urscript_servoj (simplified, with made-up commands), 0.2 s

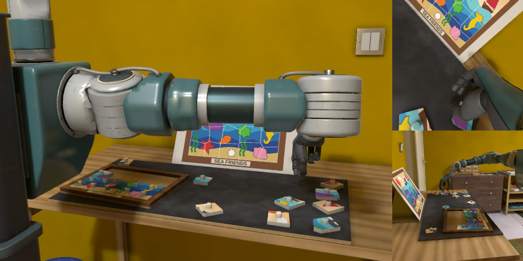R joints 107 86 -117 94 95 -43 -9, 515 -449 70, -1 -1 -100, 97 23 -1, 24, tips 15 27 124, 24 67 125, 7 66 125, -10 41 66, -21 39 60. Torso joints 604. Base. Camera -539 -505 432, 92 31 -23, 31 -95 -2
servoj([1.8655, 1.5003, -2.0495, 1.6352, 1.6640, -0.7542, -0.1519])
rq_move(190)
set_thumb([0.015, 0.027, 0.124])
set_index([0.024, 0.067, 0.125])
set_middle([0.007, 0.066, 0.125])
set_ring([-0.010, 0.041, 0.066])
set_little([-0.021, 0.039, 0.060])
set_torso([0.604])
set_base([0.000, 0.000, 0.0000])

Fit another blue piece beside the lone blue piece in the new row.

servoj([1.8204, 1.4809, -2.0224, 1.4501, 1.8495, -0.7746, -0.4142])
